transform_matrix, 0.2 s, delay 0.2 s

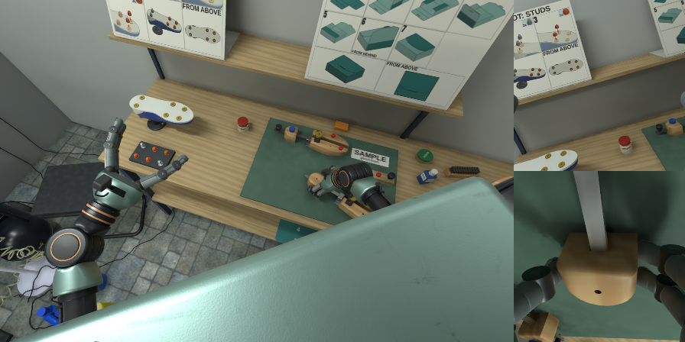R 407 -368 39, 40 6 -91, -52 84 -17, 51, tips 0 -34 145, 12 35 146, -12 34 146. L 467 99 427, 71 -70 10, -65 -70 -31, 126, tips 0 75 145, 12 -74 147, -12 -74 147. Base. Camera 113 -22 863, 44 -15 -88, -33 -95 0
right matrix: -0.758 -0.516 0.400 0.407 -0.540 0.840 0.061 -0.368 -0.367 -0.170 -0.915 0.039; gripper: 0.051; thumb: 0.000 -0.034 0.145; index: 0.012 0.035 0.146; middle: -0.012 0.034 0.146
left matrix: -0.287 -0.647 0.707 0.467 -0.149 -0.699 -0.700 0.099 0.946 -0.306 0.104 0.427; gripper: 0.126; thumb: 0.000 0.075 0.145; index: 0.012 -0.074 0.147; middle: -0.012 -0.074 0.147
base: 0.000 0.000 0.000

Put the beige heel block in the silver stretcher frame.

right matrix: -0.753 -0.523 0.398 0.383 -0.546 0.835 0.065 -0.384 -0.367 -0.168 -0.915 0.038; gripper: 0.037; thumb: 0.000 -0.010 0.138; index: 0.012 0.014 0.142; middle: -0.012 0.015 0.142
left matrix: -0.287 -0.647 0.707 0.467 -0.148 -0.699 -0.699 0.099 0.946 -0.305 0.105 0.427
